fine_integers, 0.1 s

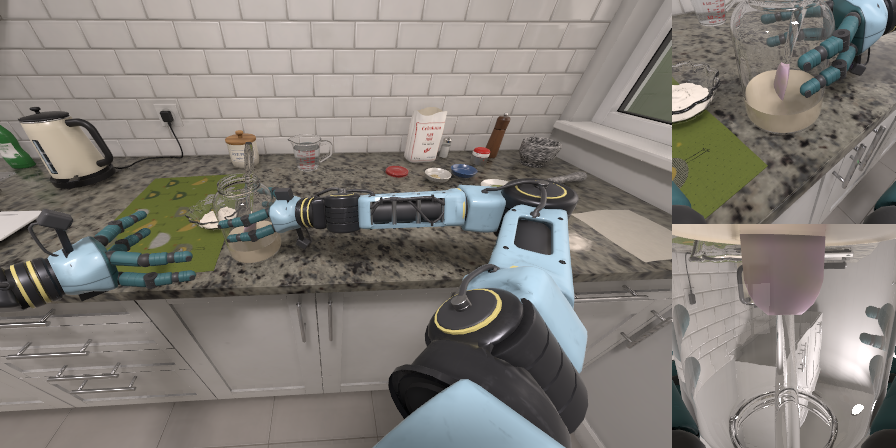R 547 -261 1022, 89 41 -21, -42 91 0, 112, tips 19 -67 129, 19 67 130, -19 70 128, -19 -69 128. L 539 -105 1046, 7 -98 -21, -100 -7 0, 112, tips 18 87 118, 19 -86 119, -19 -87 118, -19 87 118. Camera 113 -67 1325, 53 -59 -61, -74 -67 0
54748,-26085,102169,-3840,17491,3113,11170,1915,-6724,12937,1857,6714,12951,-1857,7013,12809,-1857,-6909,12771,53875,-10461,104634,14204,-13243,11477,11170,1842,8679,11848,1857,-8606,11872,-1857,-8709,11819,-1857,8655,11850

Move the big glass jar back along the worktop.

54814,-28841,104985,-3293,17588,2688,10313,1865,-3202,13451,1857,1301,13165,-1857,1527,13211,-1857,-1907,13321,53846,-10415,104679,14193,-13255,11491,11170,1842,8667,11857,1857,-8750,11750,-1857,-8702,11828,-1857,8766,11802
